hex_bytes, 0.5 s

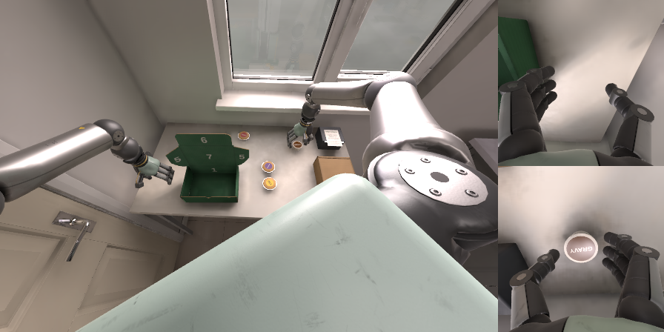R 275 719 602, 0 100 0, -100 0 3, 69, tips 0 -44 145, 23 43 146, 0 43 147, -23 43 146. L -404 663 354, 1 100 6, -100 1 4, 79, tips 0 49 145, 23 -48 146, 0 -47 147, -23 -47 147. Base. Head -30 58. Camera 758, 0 85 53, 100 0 0

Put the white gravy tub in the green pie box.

7FC8038828008008009618008578008007988008007988008007988008008008008008008005E9800800800800800800800800800800800800800800800800800
